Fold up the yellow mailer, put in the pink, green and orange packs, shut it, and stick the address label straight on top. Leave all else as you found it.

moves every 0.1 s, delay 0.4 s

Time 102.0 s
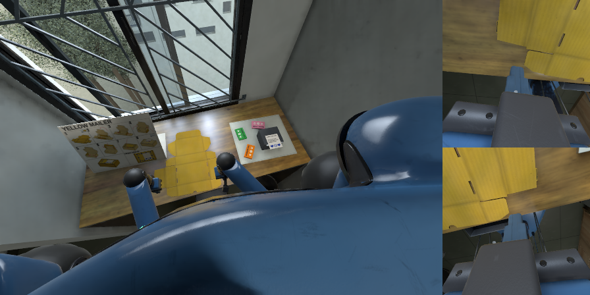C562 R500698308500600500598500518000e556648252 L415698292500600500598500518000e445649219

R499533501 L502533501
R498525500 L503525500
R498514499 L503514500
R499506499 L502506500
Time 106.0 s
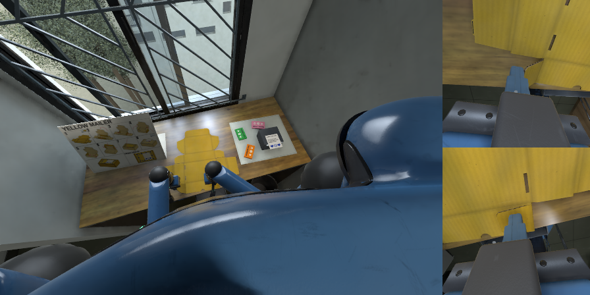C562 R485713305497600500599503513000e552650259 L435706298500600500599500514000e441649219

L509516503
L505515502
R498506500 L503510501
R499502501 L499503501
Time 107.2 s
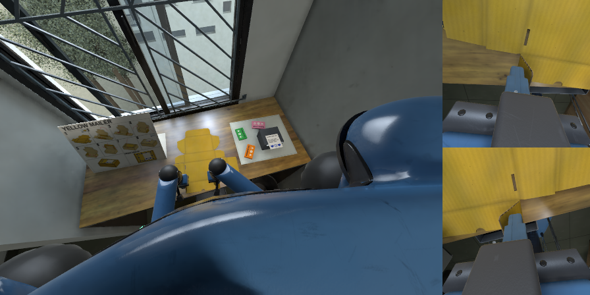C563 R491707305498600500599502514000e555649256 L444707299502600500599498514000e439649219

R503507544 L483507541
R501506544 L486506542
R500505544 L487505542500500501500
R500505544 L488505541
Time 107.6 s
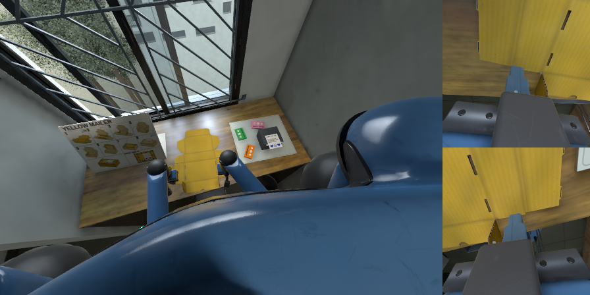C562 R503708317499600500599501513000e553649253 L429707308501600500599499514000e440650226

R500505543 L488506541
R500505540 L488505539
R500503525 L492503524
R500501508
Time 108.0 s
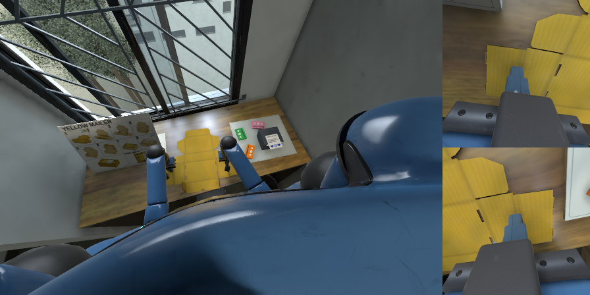C563 R504711337500600500599500514000e543651265 L423710326500600500599500514000e437650245

L501499499
hold
R500499499
hold
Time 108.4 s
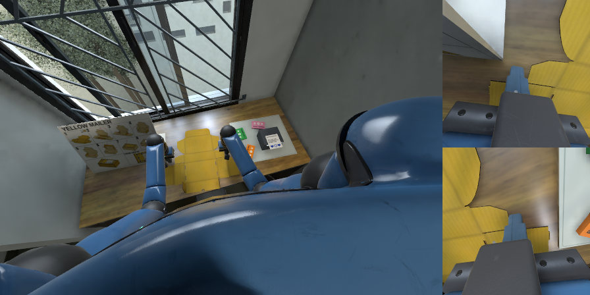C563 R504713350500600500599500513000e537650276 L419713338500600499599500514000e434646260

L499501501
R500501501 L500501502
R500500501 L500500501
hold
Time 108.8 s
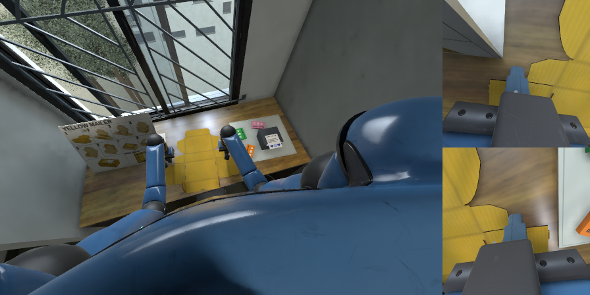C562 R504712350500600500599500514000e537650278 L419712339500600500599500514000e434646261

hold
hold
R501506501 L504506500
R501512502 L508512501
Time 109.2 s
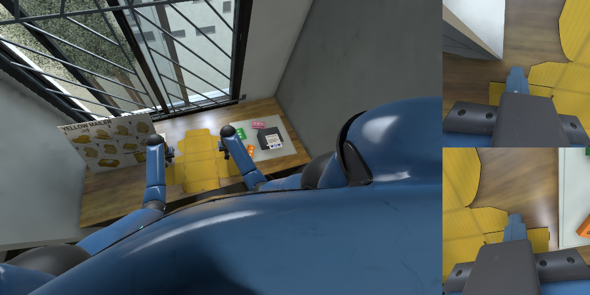C563 R504713351500600500599500514000e537650278 L419713339500600500599500514000e434646261

R498509501 L509509501500499500500
R494502500500499500500 L508502501
R492502500 L507503501
R493502500 L505502501
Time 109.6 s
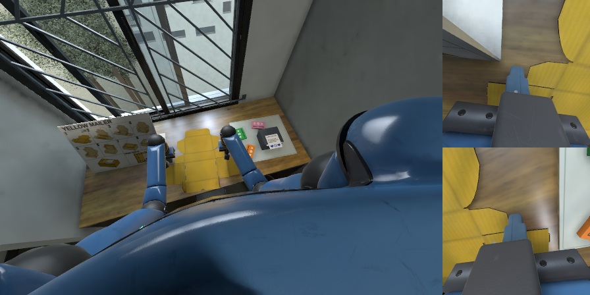C562 R504714351500600500599500514000e537650278 L420714339500600500599500514000e434646261

R495500500 L504500501
R495497500 L504497501
R495492500 L505492501
R495488498500501502500 L506489501500501498500
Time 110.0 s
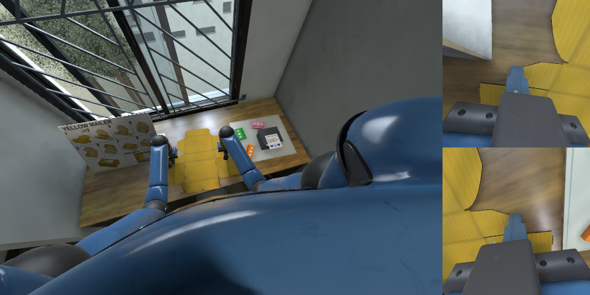C562 R503715351501600500599499514000e536650279 L423715340499600500599501514000e435646262

R498490492500504502500 L509491503500504498500
R503494487500507502500 L511494507500507499500
R506497485500508501500 L513497508500508499500
R505497485500508501500 L513497508500508498500
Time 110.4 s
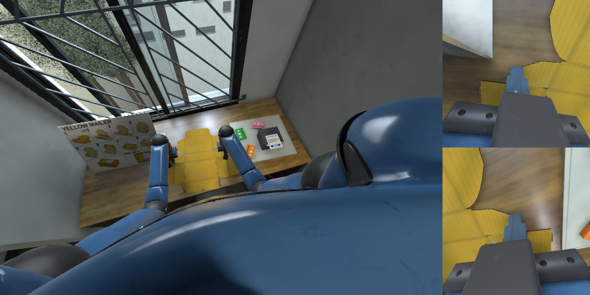C563 R503713351501600500599499514000e536649278 L423713340499600500599501514000e435646261

R499492490 L513492505500506498500
R494489497 L510490501
R502500499 L499501499
R511514500 L489515499
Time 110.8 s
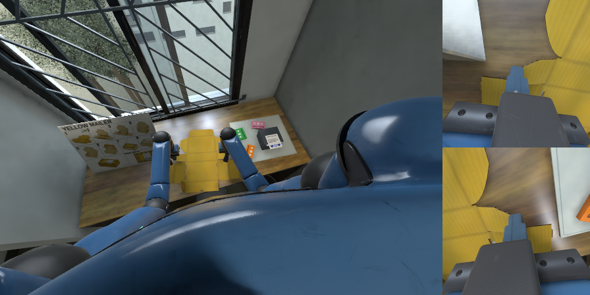C562 R505711347501600500600499505000e538650274 L426711342498600500600502506000e436646263

R510520500 L491520500
R502518500 L498517501
R497510500 L503509500
R495499500 L504502499
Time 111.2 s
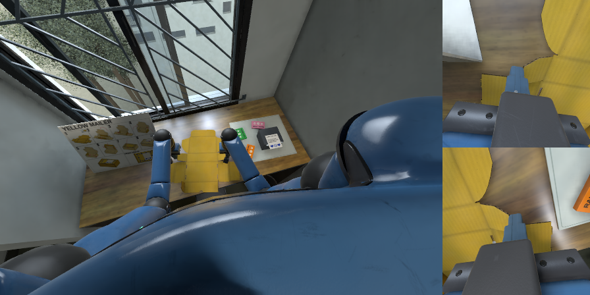C562 R506710344501600501600499501000e539650272 L427710343499600500600501501000e436646264

R490485500 L503500500
R483472500 L502500500
R471475500
R462486499500500501500
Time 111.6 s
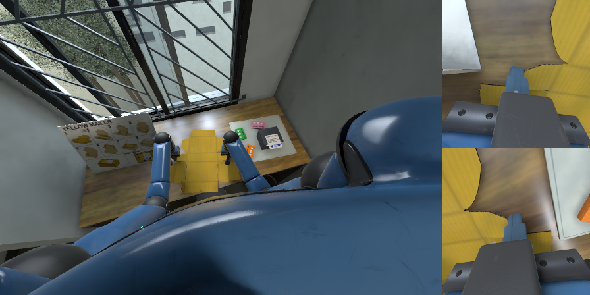C562 R507715344500600500600500502000e540650271 L426715343500600500600500501000e435645265

R464499499499500502500
R473507499499500503500 L501498501
R480512499 L505487501
R484516500500500502500 L511476500
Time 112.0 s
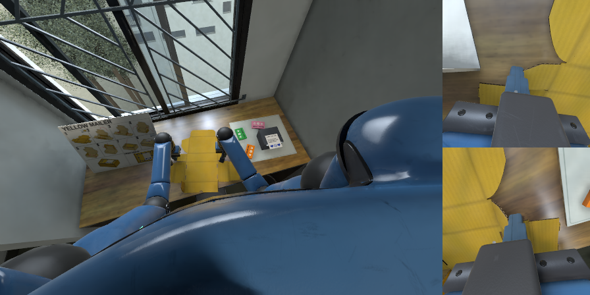C562 R498706344500600501600500501000e538650274 L427715343500600500600500501000e436645265

R489518500 L522476500
R494518499 L532483500
R497512499 L535495500500500499500
L533509501499500497500
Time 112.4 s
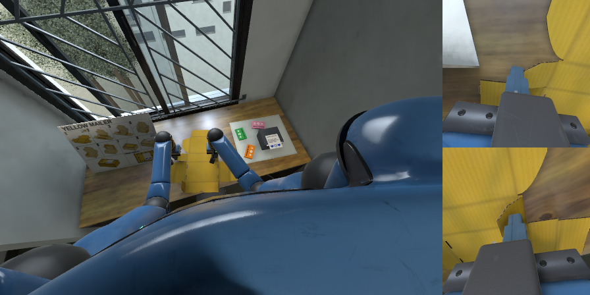C563 R488709343498600500600502501000e534649278 L428713343500600500600500501000e436645264

L524515502499500497500
L516517503500500497500
L510517502
L506514501
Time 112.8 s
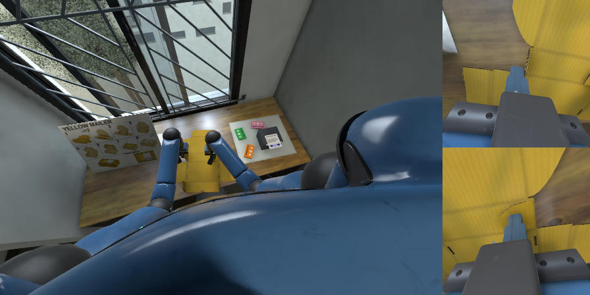C562 R484714345497600501600503501000e532649281 L441706344500600500600500501000e439646265

R498507500 L502510501
R499503500 L499504501
R505492500 L492491501
R513480500500500499500 L484479501500500501500
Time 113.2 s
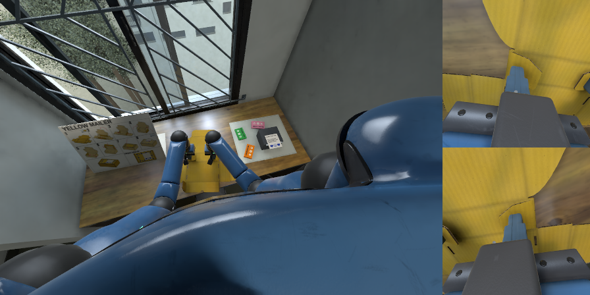C562 R484714345497600500600503501000e532649280 L448712344503600500600497501000e441645265

R522478500500500498500 L478477500500500502500
R528484501500500497500 L473484500500499503500
R533495510 L469496508
R533506522 L467506520500500501500
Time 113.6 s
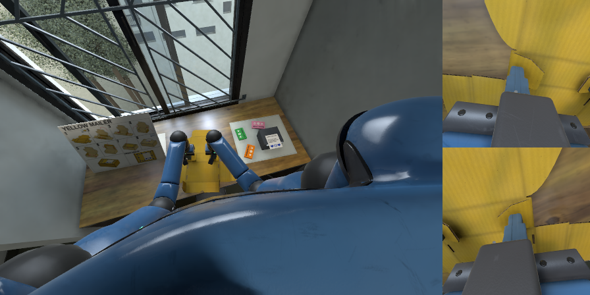C563 R486711344497600500600503501000e533649278 L447711343503600500600497501000e441645264

R523512533 L474511532
R512512541 L485512540
R506511543 L492511542
R503510540 L496509540
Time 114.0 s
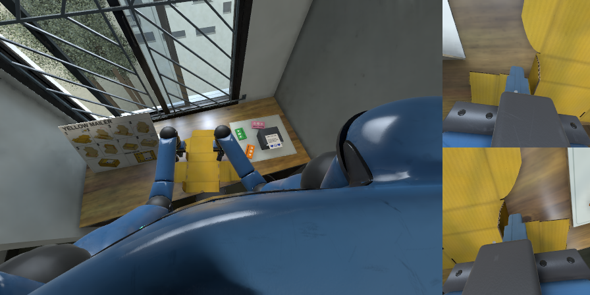C562 R499706347500600500600500501000e536650277 L434706347501600500600499502000e438645266

R501506526 L499505526
R500501510 L500501510
hold
hold
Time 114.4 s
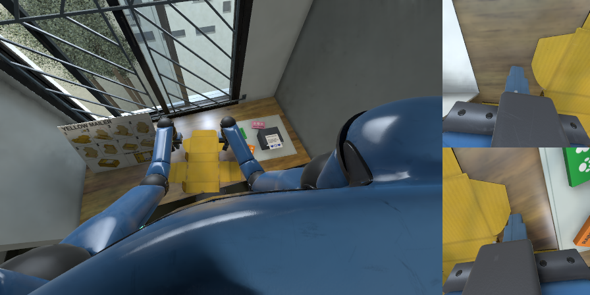C563 R505711361500600499600500501000e534648287 L429711361500600500600500501000e435636283

hold
R500500500
R501501500 L502501501
R504502500 L504502501
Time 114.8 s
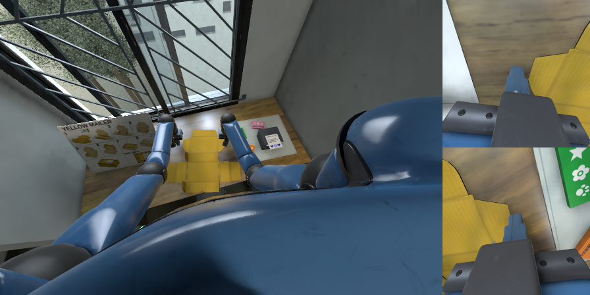C563 R505713369500600500600500501000e532646294 L428712368500600500600500501000e434630292

R505504499 L506503500500501500500
R502507498 L505506499
R498508499 L505509499
R494505500 L506506500
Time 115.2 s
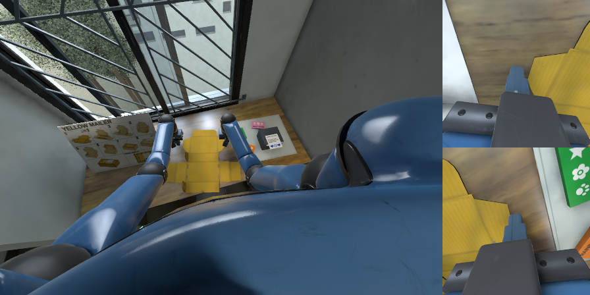C563 R505713368500600500600500501000e532646294 L429713368500600500600500501000e435630292

R493502500 L507502500
R493502500 L507502500
R494501501 L505501500
R494499501 L505499500
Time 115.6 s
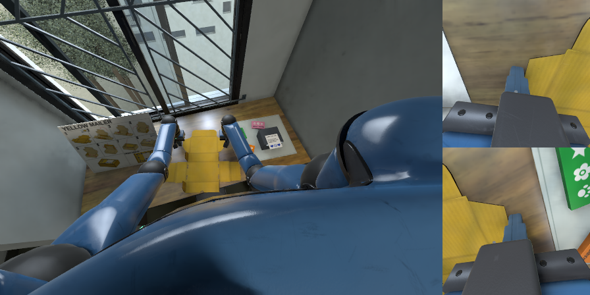C562 R506715368500600500600500501000e532646294 L431715368500600500600500501000e435629293

R492495501 L505496500
R488490501 L503490500
R485485501 L503486499500499499500
R486484501 L507486499
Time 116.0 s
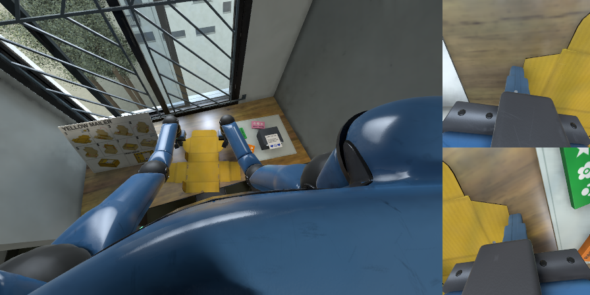C562 R504715369501600500600499501000e531645295 L432715368499600500600501501000e436629294

R491489500 L508490499
R501500500 L499501499
R509511500 L491512499
R506517500 L493518500
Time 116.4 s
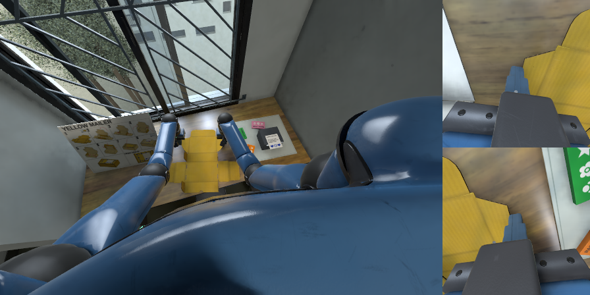C563 R502711369502600500600498501000e531645295 L431711368498600500600502502000e436630291

R500516500 L499516500
R497508500 L503508500
R495497499 L504501500
R490486499
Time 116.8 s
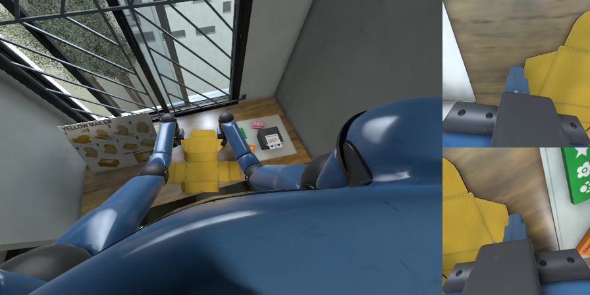C563 R503712369501600500600499501000e531645294 L430712368499600500600501502000e436630291

R483478500 L503501500
R473481500
R467489500
R469501499500499503500
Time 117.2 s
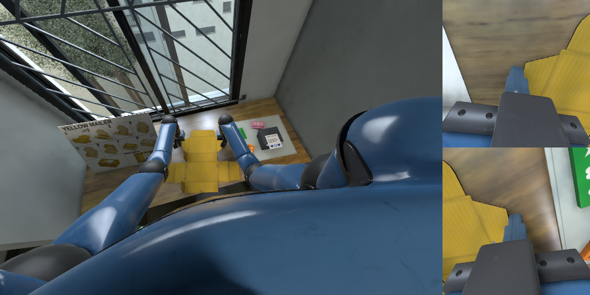C562 R502715369501600500600499501000e531645295 L430715368499600500600501502000e435629294

R477509500500500503500 L503498500
R483512500500500503500 L506489500
R487514500 L512480500
R492516499 L521479500
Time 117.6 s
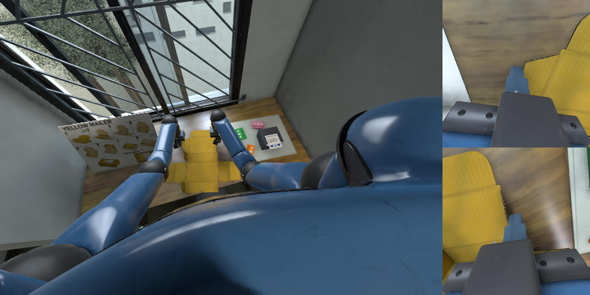C562 R491707369500600500600500501000e527644297 L431715368499600500600501502000e436629294

R495515499500500501500 L528485500500501499500
R498509499 L530496500500500498500
L528509500499500497500
L520515502499500497500
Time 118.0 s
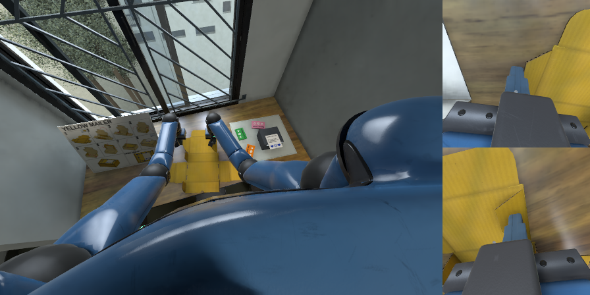C563 R484713368497600500600503501000e524643299 L434710368499600500600501502000e437631291

L513515503
L508515501
L504513501500500499500
R498506499 L501509501
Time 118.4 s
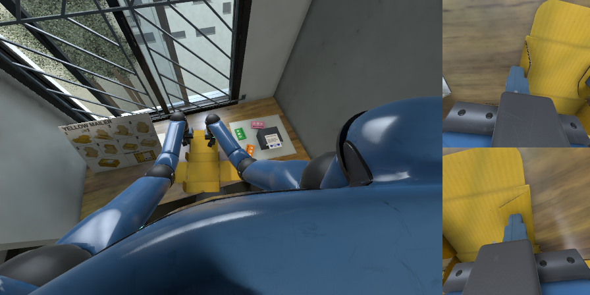C562 R483714370496600501600504501000e523642301 L444708369501600500600499501000e441631292

R500501499 L497503501
R506492499 L492491500
R513483500500500499500 L485482499500500502500
R520482500500500497500 L480482499500500503500
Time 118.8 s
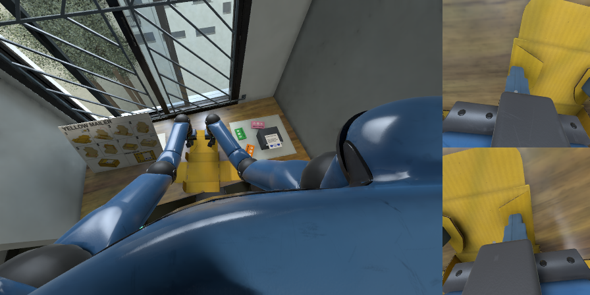C562 R483714370496600501600504501000e523642301 L449714369503600500600497501000e442629294

R527488496500500497500 L475487496500500503500
R536495487 L466495485
R541501476 L460501474
R537504465 L464504463
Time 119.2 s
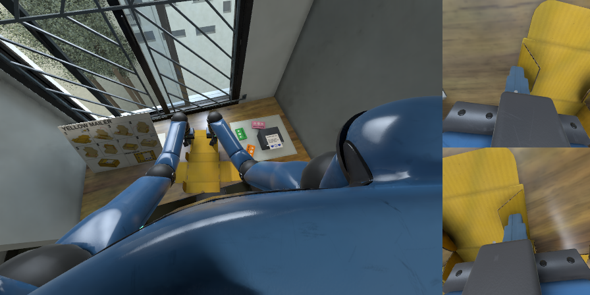C563 R488709368497600500600503501000e526643298 L446709368502600500600498501000e442631290

R532505458500500499500 L470505457
R529506455 L473506453
R528506455 L475506453
R527506456 L475506454
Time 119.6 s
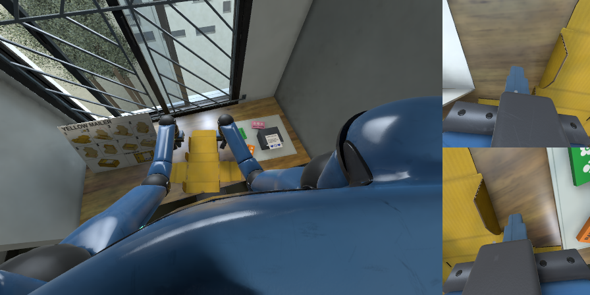C563 R501707363499600500600501501000e532647289 L432707362500600500600500501000e436636283

R528507456 L475507454
R528507455 L475507454
R524505461 L478505460
R513502478 L488503478
